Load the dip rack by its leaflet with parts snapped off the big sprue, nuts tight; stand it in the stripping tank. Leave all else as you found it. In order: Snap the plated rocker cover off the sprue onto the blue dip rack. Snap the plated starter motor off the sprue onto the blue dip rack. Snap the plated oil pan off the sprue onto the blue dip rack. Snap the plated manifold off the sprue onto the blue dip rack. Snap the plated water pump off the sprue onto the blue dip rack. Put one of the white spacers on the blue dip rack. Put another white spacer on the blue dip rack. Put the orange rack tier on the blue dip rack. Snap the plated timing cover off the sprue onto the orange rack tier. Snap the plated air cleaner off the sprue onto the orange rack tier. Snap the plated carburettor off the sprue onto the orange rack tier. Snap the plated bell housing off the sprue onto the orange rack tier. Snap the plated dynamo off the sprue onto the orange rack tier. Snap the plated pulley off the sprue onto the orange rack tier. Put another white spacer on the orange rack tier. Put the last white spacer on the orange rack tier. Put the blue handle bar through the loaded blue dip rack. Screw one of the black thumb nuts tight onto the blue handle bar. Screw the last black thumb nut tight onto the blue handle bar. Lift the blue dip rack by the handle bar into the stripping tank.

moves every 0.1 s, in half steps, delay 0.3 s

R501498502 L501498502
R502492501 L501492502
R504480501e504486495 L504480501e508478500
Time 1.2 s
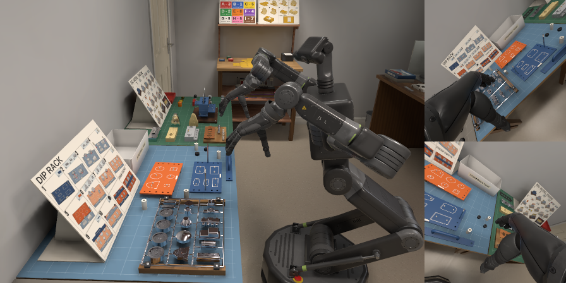C524 R522621589500600500403500526096t515488623i521606624m504606625r487607622l472604602e562575661 L526613482500600500597500474096t515512623i521394624m504394625r487393622l472396602e613599447

R506464500499500502500e510470495 L506464500499500502500e515456498
R506450502e514456494 L506450500e516440496
R506440502e516450494 L506440502e506440494
R501442502e515452492 L501442502e500444494
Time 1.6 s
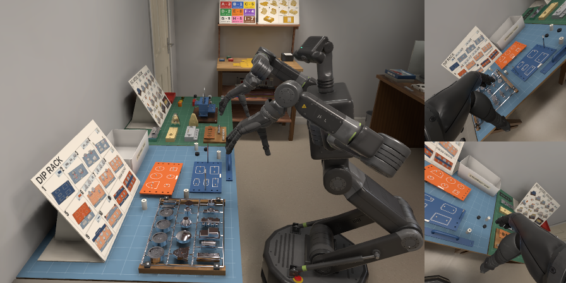C524 R522619589500600500403500526096t515488623i521606624m504606625r487607622l472604602e562574660 L526611482500600500597500474096t515512623i521394624m504394625r487393622l472396602e613598447

R499448502e515454492 L499448502e500450494
R499460502e511460493 L499458502e502456494
R499462502e510460495 L499460502e504456495
R501458502e510458495 L499456502e504454495
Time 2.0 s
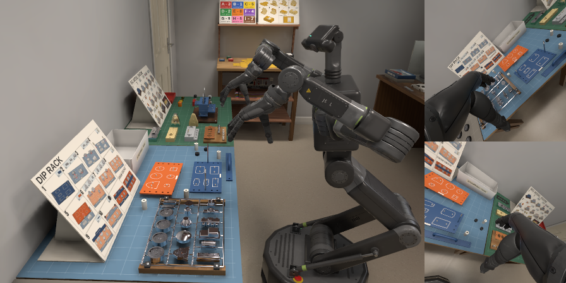C524 R523607588499600500403499526096t515488623i521606624m504606625r487607622l472604602e565565660 L527600482499600500597501474096t515512623i521394624m504394625r487393622l472396602e614586446

R501456502e510456495 L501454502e502454494
R499454502e511454493 L501452504e500452494
R499454502e511454493 L499452504e499450496
R499458504e508458494 L497456503e501452496
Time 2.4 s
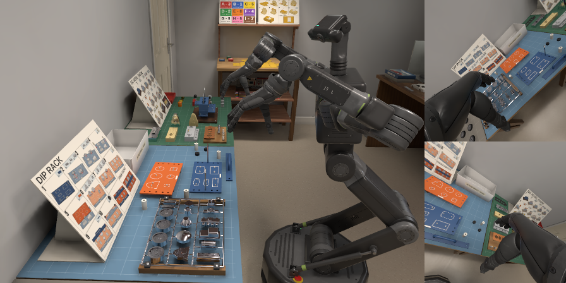C524 R523600588500600500403500526096t515488623i521606624m504606625r487607622l472604602e568557659 L527592482499600500597501474096t515512623i521394624m504394625r487393622l472396602e614577445

R499460504e507460496 L498458501e501452496
R497460503e506458495 L499458504500500500500e503450497
R499466502e504460495 L499464504e505446497
R499478502e501472496 L499476504e506458500
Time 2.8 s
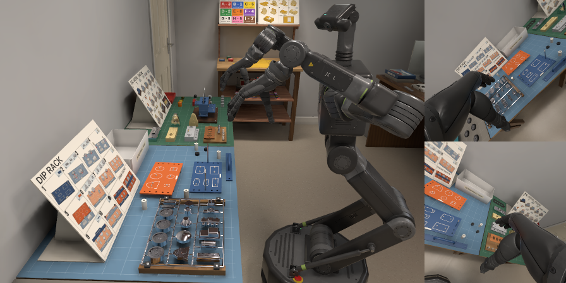C524 R523591588500600500403500526096t515488623i521606624m504606625r487607622l472604602e570548659 L527583482499600500597501474096t515512623i521394624m504394625r487393622l472396602e614568444

R499492504 Le504478501
R499500504501500498500 L499498502
L499498502500500500500
L499496502
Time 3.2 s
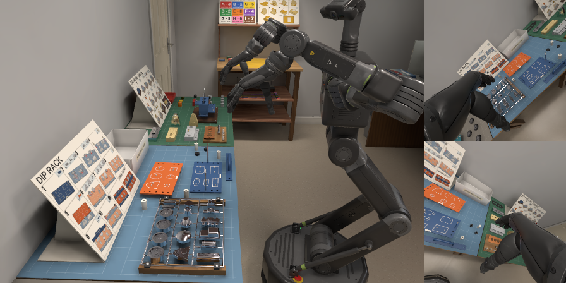C524 R523586588499600500403500526096t515488623i521606624m504606625r487607622l472604602e571541658 L526578482499600500597501474096t515512623i521394624m504394625r487393622l472396602e615558443

hold
hold
E502513
E506534
E509554
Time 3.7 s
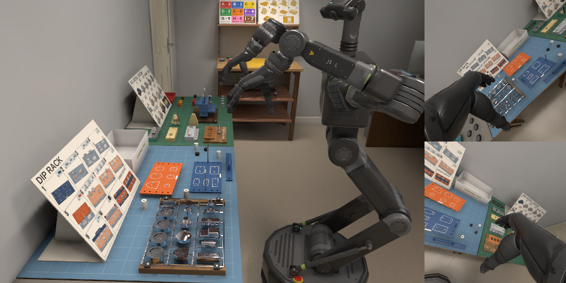C524 R522586589500600500403500526096t515488623i521606624m504606625r487607622l472604602e571541658 L526578482500600500597500474096t515512623i521394624m504394625r487393622l472396602e615558443

E509555
hold
hold
hold
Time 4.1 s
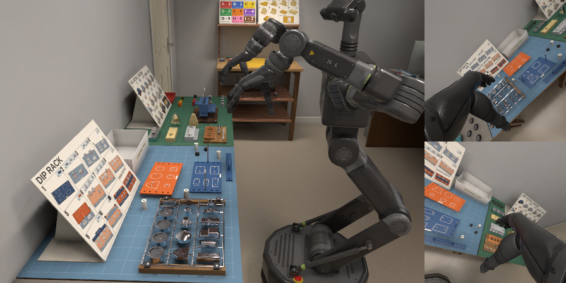C524 R522586589500600500403500526096t515488623i521606624m504606625r487607622l472604602e571541658 L526578482500600500597500474096t515512623i521394624m504394625r487393622l472396602e615558443

hold
hold
hold
hold
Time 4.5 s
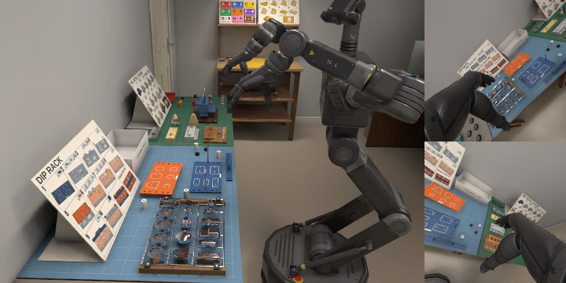C524 R522586589500600500403500526096t515488623i521606624m504606625r487607622l472604602e571541658 L526578482500600500597500474096t515512623i521394624m504394625r487393622l472396602e615558443

hold
Rr500497501
Ri501500500m501500500r500476499l501488505
Ri502500500m502500500r501442481l505457504
Rr502439455l507437481
Ri502500500r502460450l505449457
Rl503476457
Rr501499488
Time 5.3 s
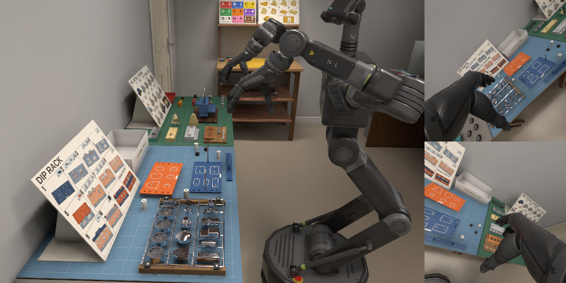C524 R522586589500600500403500526096t515488623i522605624m505606625r487564614l475576609e571541658 L526578482500600500597500474096t515512623i521394624m504394625r487393622l472396602e615558443

Rr501500497l501501491
Rr501500498
R501502498496500499500r500500498l500501497
R505508491491502495500r500500498
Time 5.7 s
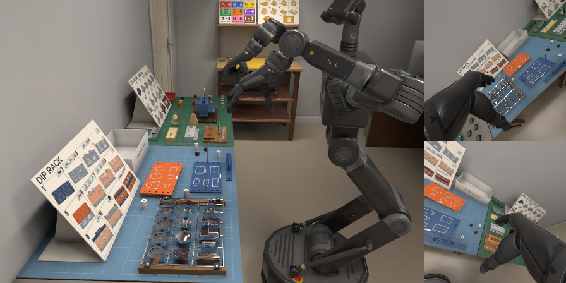C524 R522586589500600500403500526096t515488623i524605624m506606625r489539571l478538564e571541658 L526578482500600500597500474096t515512623i521394624m504394625r487393622l472396602e615558443

R511518481482502490500r500500498
R517528468474504484500e491520501
R523534457464506477500e489528502
R530538445455510470500r500501499e487534502
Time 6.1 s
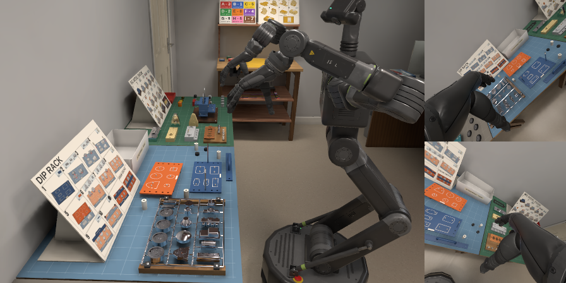C524 R523587587502600497404503527096t515488623i524605624m506606625r490539568l479539560e571542658 L526578482500600500597500474096t515512623i521394624m504394625r487393622l472396602e615558443

R536536434447514463500e483548505
R543532426441518456500e483554505
R548524417434524447500e483566507
R552512412428530439500e485572507
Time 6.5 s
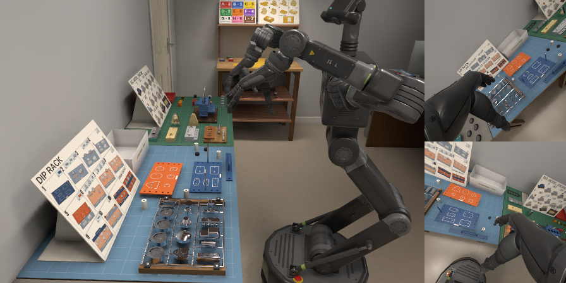C524 R529594577518594472407526528096t515488623i524605624m506606625r490540567l479539560e569547659 L526578482500600500597500474096t515512623i521394624m504394625r487393622l472396602e615558443

R550494411424536427500e485584506
R542476415423542416500e489590507
R529458421421546405500e494596506
R512442434421550392500e499598504
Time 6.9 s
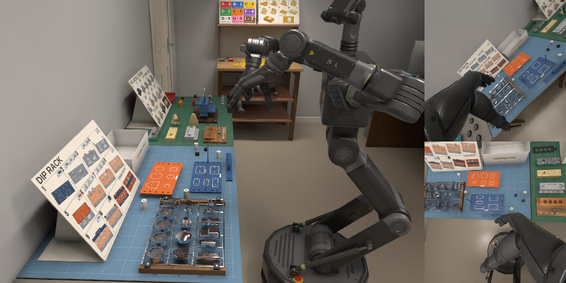C524 R539597558539562432429568521096t515488623i524605624m506606625r490540567l479539560e565559660 L526578482500600500597500474096t515512623i521394624m504394625r487393622l472396602e615557443

R487434453423554380500e506606502
R464432469425554368500e511606499
R448438478433550371500e511586493
R441450482440544375500e507566486
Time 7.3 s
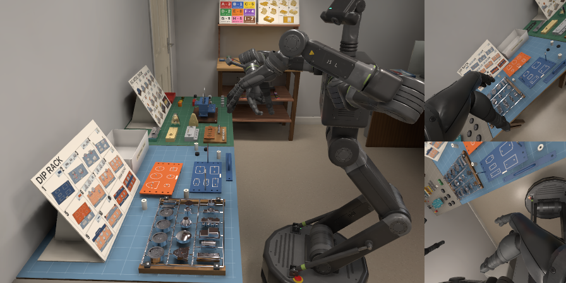C524 R544586542530493405490599490096t515488623i524605624m506606625r490540567l479539560e564576662 L526578482500600500597501474096t515512623i521394624m504394625r487393622l472396602e615558443

R436466484447540378500e505552480
R431488491452538375500e503544478
R427514496454538370500e504544476
R427544502457536367500
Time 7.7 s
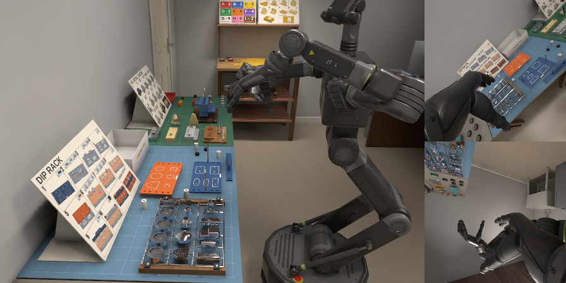C524 R532573538472452417554563445096t515488623i524605624m506606625r490540567l479539560e566592661 L526578482500600500597500474096t515512623i521394624m504394625r487393622l472396602e615558443

R433572504462536366500
R448590503470534373500
R465596496486536389500e492502474
R483594494503536406500e483474471
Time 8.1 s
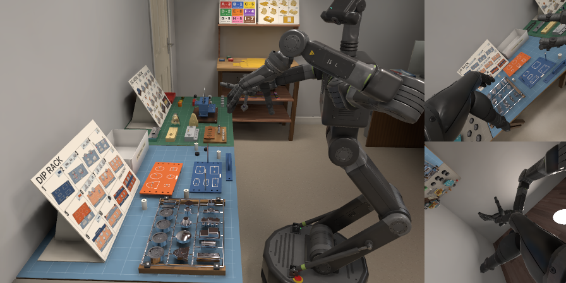C524 R515578537421481442561488421096t515488623i524605624m506606625r490540567l479539560e567601657 L526578482500600500597501474096t515512623i521394624m504394625r487393622l472396602e615558443

R499594496519536420500e475452468
R507596509529534430500e476444473
R505588527532530437500e481452476
R497572539528524444500e486462485
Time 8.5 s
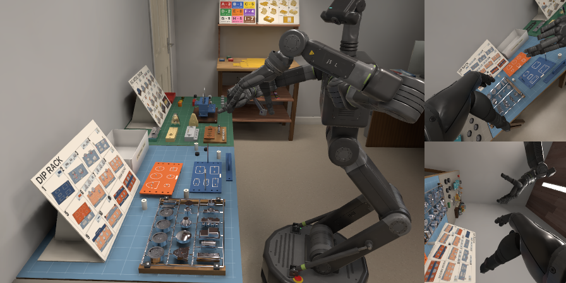C524 R509599537416539462517453413096t515488623i524605624m506606625r490540567l479539560e566602652 L526578482500600500597500474096t515512623i521394624m504394625r487393622l472396602e615558443

R494556542521518450500e491472490
R496546541516512453500e494480494
R502536537514508454500e496482494
R508528530511504457500
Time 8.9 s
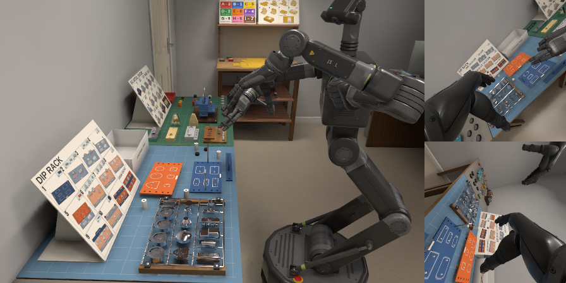C524 R510617543435575488484471406096t515488623i524605624m506606625r490540567l479539560e562593649 L526578482500600500597501474096t515512623i521394624m504394625r487393622l472396602e615557443

R514520526508502458500
R520516522505502461500
R521508518504500463500
R523504514503498467500e498490495
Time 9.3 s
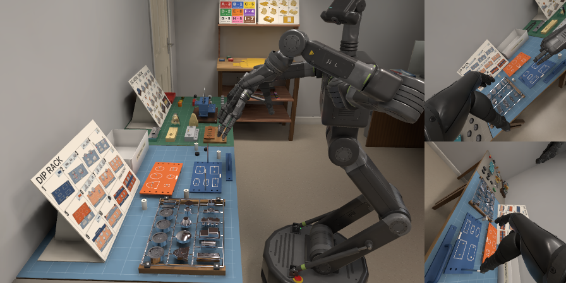C524 R511625550459591498473486405096t515488623i524605624m506606625r490540567l479539560e561590648 L526578482500600500597500474096t515512623i521394624m504394625r487393622l472396602e615557443

R521500512502496471500e496486494
R520498509500496475500e498490495
R518496508499498478500e498492495
R516492508498498482500e498492495
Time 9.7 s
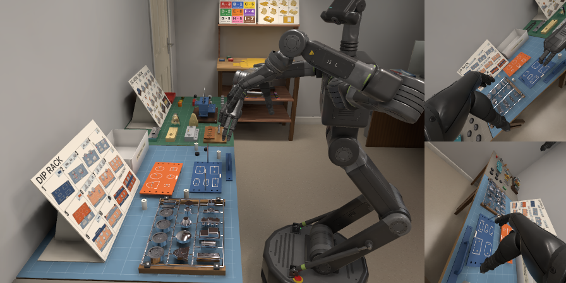C524 R516627553482598501472496404096t515488623i524605624m506606625r490540567l479539560e561588648 L526578482500600500597500474096t515512623i521394624m504394625r487393622l472396602e615557443

R514494507499498485500e499494497
R511494504499498489500e498496495
R506496502498498493500e498496495
hold
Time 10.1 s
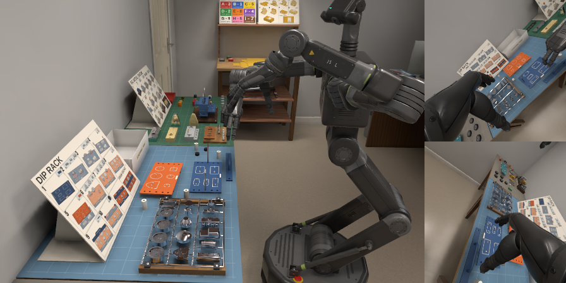C524 R520626554496600500473499404096t515488623i524605624m506606625r490540567l479539560e561586648 L526578482500600500597500474096t515512623i521394624m504394625r487393622l472396602e615558443

R501498503
hold
hold
hold
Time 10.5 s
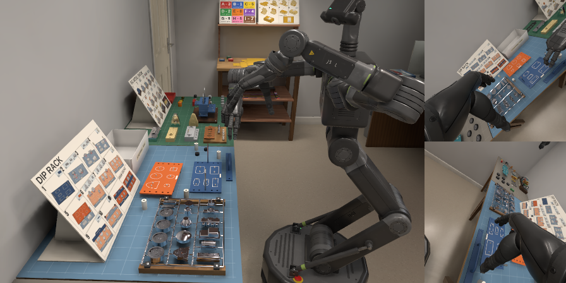C524 R521626554500600500474500403096t515488623i524605624m506606625r490540567l479539560e560585648 L526578482500600500597500474096t515512623i521394624m504394625r487393622l472396602e615558443

hold
hold
R501498503
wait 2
R501498503 B500501500
B501506502
R501498503 B502512504
B503519505
B504526507
B505532509
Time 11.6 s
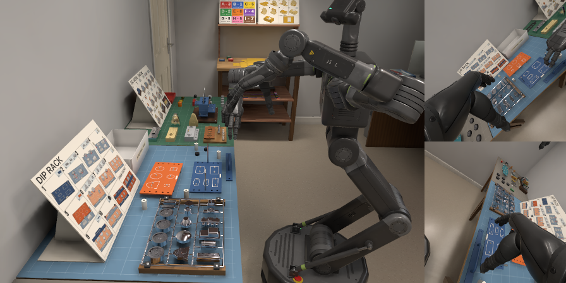C524 R521626554500600499474499403096t515488623i524605624m506606625r490540567l479539560e560585647 L526578481500600500597500474096t515512623i521394624m504394625r487393622l472396602e615558443

B505537510
B506542511
B507546513
B507551514
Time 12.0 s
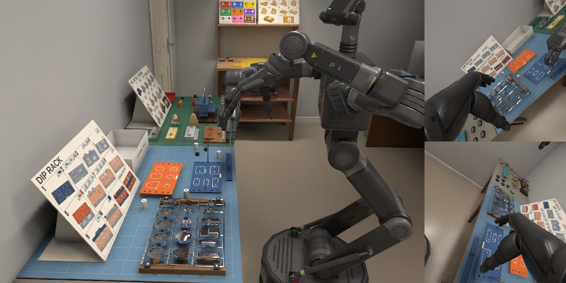C524 R517626542500600500476500403096t515488623i524605624m506606625r490540567l479539560e554585636 L524578469500600500597500476096t515512623i521394624m504394625r487393622l472396602e613558433

B507554515
B508557516
B508559517
B508561516
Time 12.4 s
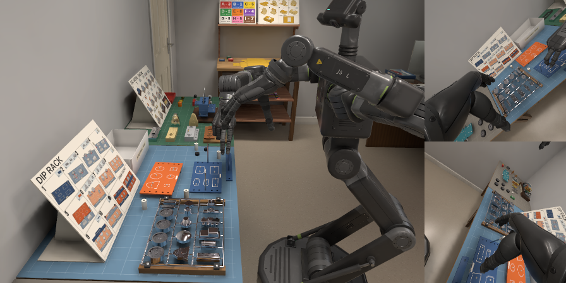C524 R511626520500600500480500402096t515488623i524605624m506606625r490540567l479539560e545585615 L520578448500600500598500480096t515512623i521394624m504394625r487393622l472396602e611558414

B508561516
B509561517
B509560517
B508558516
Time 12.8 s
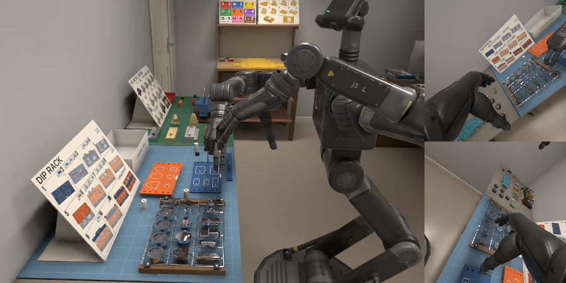C524 R504626491500600500485500401096t515488623i524605624m506606625r490540567l479539560e533585588 L517578419500600500599500484096t515512623i521394624m504394625r487393622l472396602e609558390

B508555515
B507551514
R502496505500500500500 B507548514
B506545513
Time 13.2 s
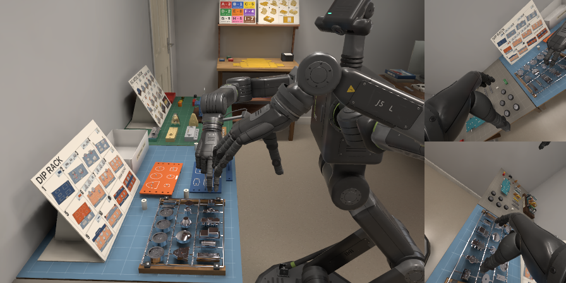C524 R499626461500600500489500401096t515488623i524605624m506606625r490540567l479539560e523585559 L515578390500600500599500489096t515512623i521394624m504394625r487393622l472396602e608558366

B506539511
B505533509
B504528508
B503522506
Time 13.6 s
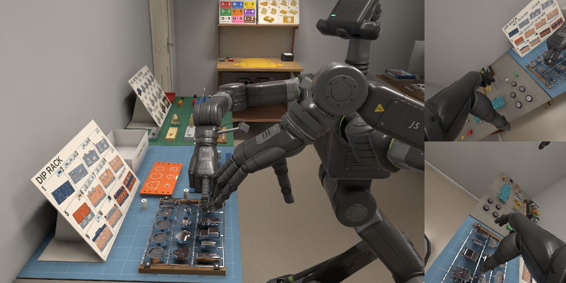C524 R495626436500600500494500400096t515488623i524605624m506606625r490540567l479539560e516585536 L514578366500600500600500493096t515512623i521394624m504394625r487393622l472396602e609558345

B502516504
B501509502
hold
hold
